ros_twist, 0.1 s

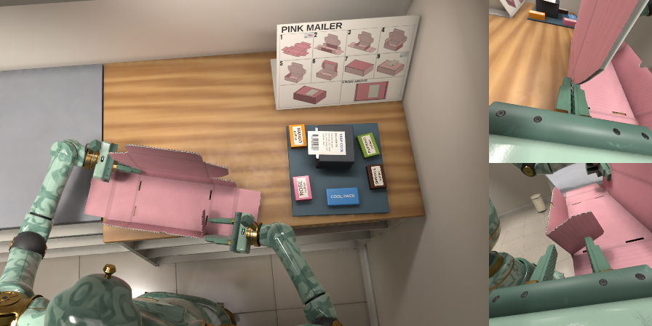R 370 -139 897, 1 95 -31, 100 -1 -1, 47. L 522 112 911, -1 -95 -30, -100 1 0, 2. Base. Camera 132 -261 2306, 31 4 -95, 14 -99 1

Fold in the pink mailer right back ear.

right_twist: {linear: {x: 0.118, y: -0.158, z: 0.002}, angular: {x: -0.32, y: -0.02, z: 0.03}}
right_gripper: {position: 0.044}
left_twist: {linear: {x: 0.000, y: 0.000, z: 0.000}, angular: {x: 0.00, y: 0.00, z: 0.00}}
left_gripper: {position: 0.000}
cmd_vel: {linear: {x: 0.000, y: 0.000}, angular: {z: 0.00}}
